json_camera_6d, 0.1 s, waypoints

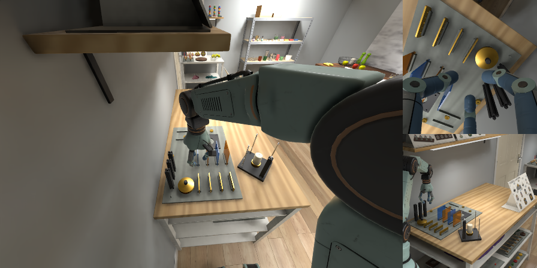R -15 97 547, 0 75 67, -100 5 -6, 39, tips 0 -27 146, 24 14 146, -24 14 146. Base. Head -5 41. Camera 657, 0 -75 -66
{"arm": {"position": [-0.015, 0.097, 0.547], "rotation": [0.077, 0.664, -0.744, -0.997, 0.054, -0.055], "gripper": 0.039, "thumb": [0.000, -0.027, 0.146], "index": [0.024, 0.014, 0.146], "middle": [-0.024, 0.014, 0.146]}, "base": [0.000, 0.000, 0.000], "head": [-0.079, 0.722]}

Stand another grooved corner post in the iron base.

{"arm": {"position": [-0.102, 0.115, 0.548], "rotation": [0.234, 0.648, -0.725, -0.972, 0.155, -0.176], "gripper": 0.039, "thumb": [0.000, -0.028, 0.146], "index": [0.024, 0.014, 0.146], "middle": [-0.024, 0.014, 0.146]}, "base": [0.000, 0.000, 0.000], "head": [-0.072, 0.722]}
